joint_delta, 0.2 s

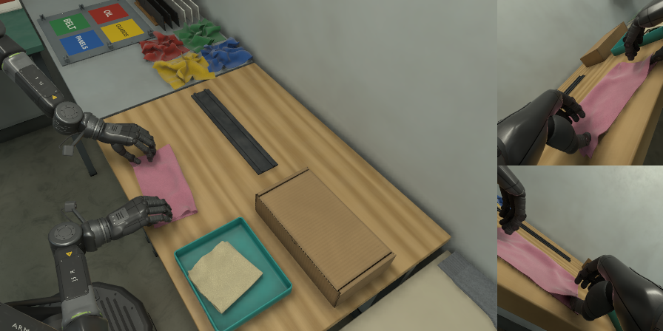R joints 29 33 -87 115 -48 -83 94, 401 -74 26, 66 0 -75, 75 0 66, 24, tips 15 28 124, 21 66 125, 4 66 125, -13 67 122, -27 69 110. L joints 71 53 -115 114 -22 -32 101, 442 129 25, 33 -23 -92, -76 51 -40, 27, tips 15 -26 125, 21 -68 126, 4 -69 125, -13 -69 122, -28 -71 109. Torso joints 367. Base. Camera 298 -649 841, 36 55 -76, 84 -54 0

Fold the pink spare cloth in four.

R496504484514488482502503t500497501i500501500m500501500r500501500l500500500 L497499501498497500502502t501501500i500500500m500500500r500499500l500499500 B500500500
